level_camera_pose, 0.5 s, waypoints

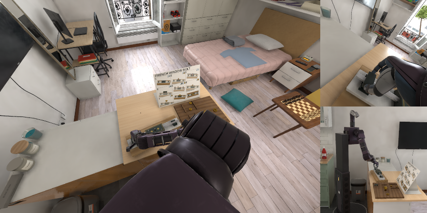R -178 708 225, -24 96 -12, -45 0 89, 20, tips 14 17 104, 14 61 105, 5 38 53, -9 36 47, -18 35 43. Base. Head -48 55. Camera 810, 0 82 57, 100 0 0
R455677306476596488455500589020t500500500i500500500m500500500r500500500l500500500 B500500500 E500500

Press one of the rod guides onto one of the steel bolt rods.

R456678306466592483455500589005t502521494i502479494
